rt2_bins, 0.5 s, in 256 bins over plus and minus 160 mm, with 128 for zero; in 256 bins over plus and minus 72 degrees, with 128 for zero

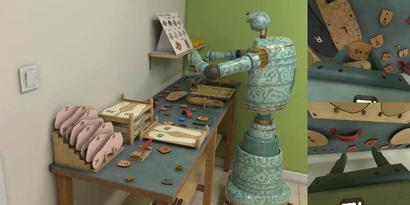R 576 -210 104, 59 22 -78, -34 94 1, 72. L 467 211 115, 0 0 -100, 52 85 0, 61. Base. Camera -57 2197 645, 36 -88 -30, -92 -38 2

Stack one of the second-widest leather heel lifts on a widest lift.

0 155 128 120 128 128 128 88 128 128 128 128 128 128 137 128 128 128
